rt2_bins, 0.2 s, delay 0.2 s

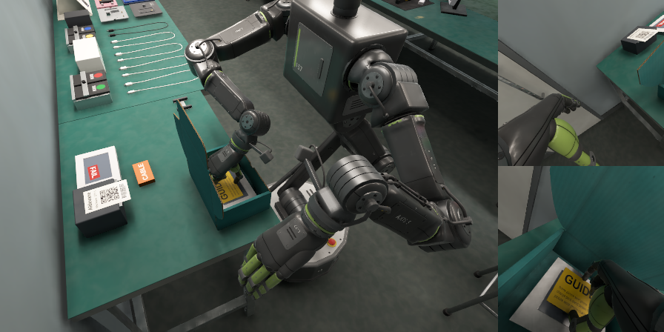R 405 99 31, 0 0 -100, 100 5 0, 40, tips 15 9 117, 15 84 117, 7 45 63, -10 43 56, -22 41 51. L 429 435 213, 0 0 -100, -100 0 0, 96, tips 15 12 123, 21 -106 124, 4 -106 125, -13 -107 122, -28 -104 102. Base. Camera 568 618 727, -28 -60 -75, -91 41 1

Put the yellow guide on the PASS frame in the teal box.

0 128 127 129 128 128 128 158 128 116 130 127 138 130 128 128 129 128 128 128 128 128 128 128 128 128 128 128 128 0 128 128 128 128 128 128 128 128 128 128 128 128 128 128 128 128 128 128
